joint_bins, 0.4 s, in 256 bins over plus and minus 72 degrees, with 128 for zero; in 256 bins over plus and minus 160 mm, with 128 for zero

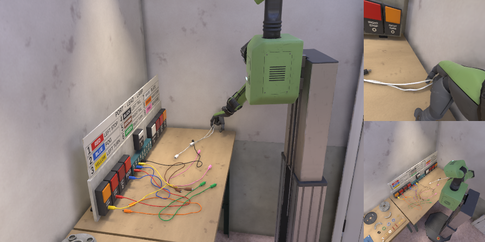R joints -41 57 62 0 109, 200 -639 40, 21 14 -97, 54 -84 -1, 43, tips 14 8 119, 15 87 121, 7 43 74, -10 40 66. Torso joints 884. Base. Camera 348 1219 877, 3 -92 -39, -100 -2 -4

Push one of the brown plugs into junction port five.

127 128 130 127 128 116 129 127 129 128 128 128 128 128 128 128 128 128 128 128 128 128
